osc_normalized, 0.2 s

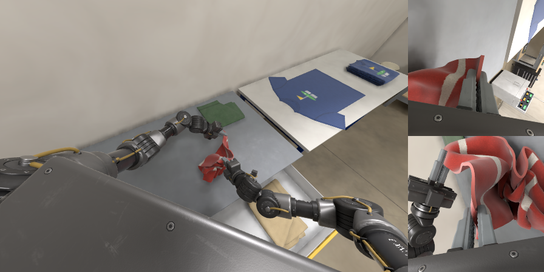R 464 40 954, 65 59 -47, -35 -32 -88, 7. L 638 85 929, 39 -69 -61, 31 -53 79, 3. Base. Head 20 54. Camera 119 25 1625, 55 20 -81, 34 -94 0

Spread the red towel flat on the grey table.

[0.028, -0.030, 0.019, -0.166, -0.073, 0.098, 0.86, -0.017, 0.006, 0.029, 0.014, 0.005, 0.083, 0.98, 0.000, 0.000, 0.000, 0.000, 0.000]
